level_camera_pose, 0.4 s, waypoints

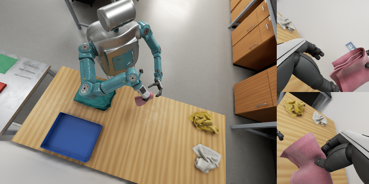R 90 735 249, 1 100 0, 71 -1 -70, 4, tips 19 41 123, 21 65 126, 5 56 127. L 193 860 348, -74 -22 -64, -65 0 76, 84, tips 15 3 124, 21 -96 126, 4 -96 126. Base. Camera 1887, 7 93 36, 100 -7 0
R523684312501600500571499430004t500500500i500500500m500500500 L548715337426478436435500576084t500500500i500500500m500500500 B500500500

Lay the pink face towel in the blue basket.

R523684312500600500571500430000t497515494i500497499m500489495 L548713328416473452451500587084
